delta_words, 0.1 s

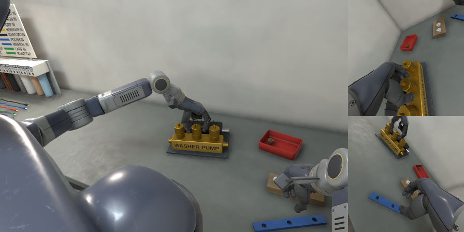R 247 498 374, 0 100 0, 0 0 100, 27, tips 15 26 124, 24 68 126, 6 68 125, -10 40 67, -21 39 60. L 32 492 714, 0 100 0, -99 0 -16, 43, tips 15 -18 124, 24 -76 125, 7 -76 125, -9 -40 66, -21 -39 59. Base. Camera 594, -6 51 86, 99 11 0

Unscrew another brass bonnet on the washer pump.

R right 0 close 1t500500500i500500500m500500500r500500500l501500500 L right 1 away 1 cw 22 close 3t500497500i500503500m500502500r500500500l500500500 B500500500
